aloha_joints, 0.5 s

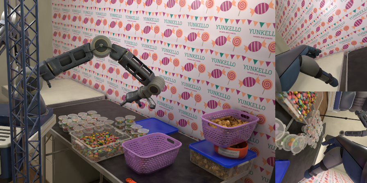R joints 68 57 -18 73 -134 -102 -33, 420 -588 179, 68 12 -72, -17 99 0, 61, tips 12 -11 103, 13 89 104, 5 36 65, -9 34 57. L joints -22 40 -11 129 -18 -65 32, 719 -58 197, 44 -49 -75, -82 11 -56, 81, tips 13 11 103, 18 -89 104, 3 -89 105, -11 -90 102. Torso joints 486. Camera -1113 -718 688, 96 6 -27, 8 -99 7
[-0.391, 0.699, -0.199, 2.245, -0.306, -1.138, 0.563, 1.00, 0.013, 0.011, 0.103, 0.018, -0.089, 0.104, 0.003, -0.089, 0.105, -0.011, -0.090, 0.102, 1.195, 0.999, -0.316, 1.281, -2.343, -1.773, -0.567, 0.75, 0.012, -0.011, 0.103, 0.013, 0.089, 0.104, 0.005, 0.036, 0.065, -0.009, 0.034, 0.057, 0.486]

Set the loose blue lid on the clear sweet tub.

[-0.392, 0.699, -0.199, 2.244, -0.306, -1.137, 0.563, 1.00, 0.013, 0.010, 0.104, 0.018, -0.089, 0.104, 0.003, -0.089, 0.105, -0.011, -0.090, 0.102, 1.134, 0.981, -0.331, 1.265, -2.398, -1.710, -0.608, 0.47, 0.013, 0.005, 0.095, 0.013, 0.070, 0.092, 0.005, 0.036, 0.063, -0.009, 0.034, 0.056, 0.486]
